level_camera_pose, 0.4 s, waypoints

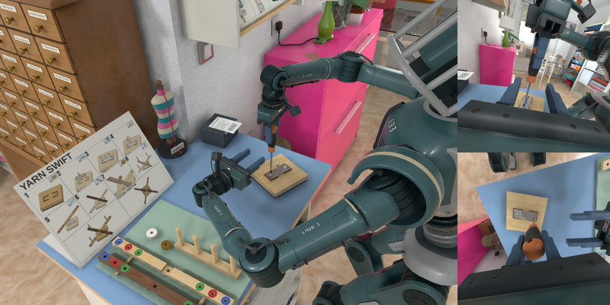R 97 698 913, -1 100 1, -56 0 -83, 33. L 35 728 849, 71 -2 71, 71 0 -71, 50. Base. Camera 909, -4 64 77, 100 6 0
R524675478499600501444500417033 L509682462571498571571500429050 B500500500

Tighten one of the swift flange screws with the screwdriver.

R524675478499600501446500416000
